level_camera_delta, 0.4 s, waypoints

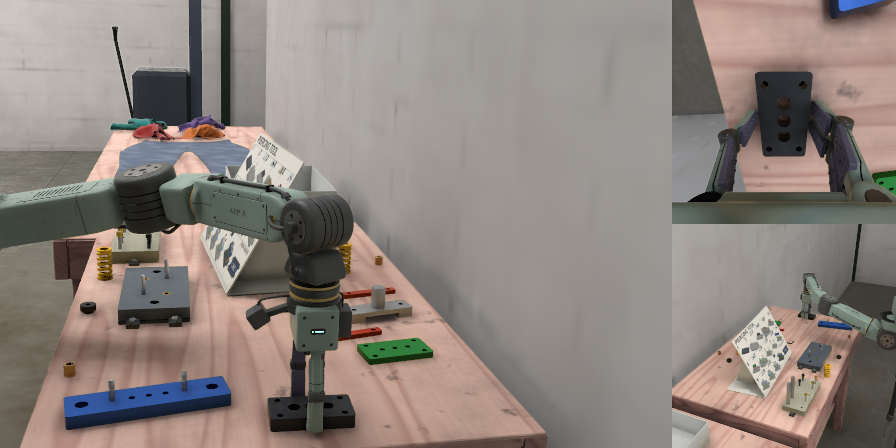R -16 476 891, 0 100 0, -16 0 99, 67. Base. Camera 497, 1 25 97, 100 -4 0

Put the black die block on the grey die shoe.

R500500500500500500484 B499500500
